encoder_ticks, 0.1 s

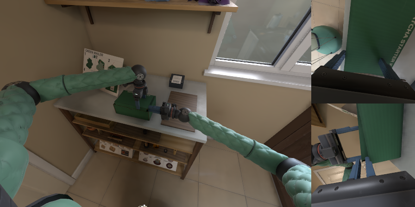R joints 40 35 -66 109 121 -19 19, 659 120 109, 14 99 -4, 0 -4 -100, 15. L joints 71 48 -81 111 77 -91 -35, 707 191 113, -3 0 -100, 99 -13 -3, 98. Torso joints 769. Base. Camera 143 13 672, 71 10 -70, 15 -99 0
2502,2443,1293,3288,3420,1831,2264,15,2856,2589,1127,3314,2925,1017,1650,98,769,0,0,2048

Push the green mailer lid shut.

2506,2444,1286,3287,3417,1833,2269,16,2855,2577,1122,3290,2959,993,1639,96,768,0,0,2048
